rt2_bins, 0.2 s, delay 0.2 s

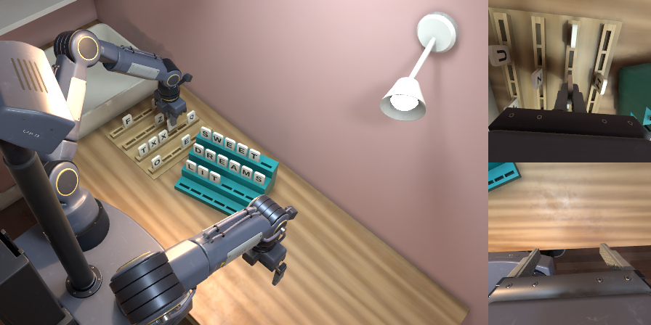R 261 -320 282, 0 0 -100, 0 -100 0, 110. L 540 288 86, 0 0 -100, -4 -100 0, 7. Base. Camera -168 -573 1342, 48 36 -80, 66 -75 6

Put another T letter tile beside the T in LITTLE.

0 128 128 128 128 128 128 0 112 98 151 128 127 100 255 128 128 128
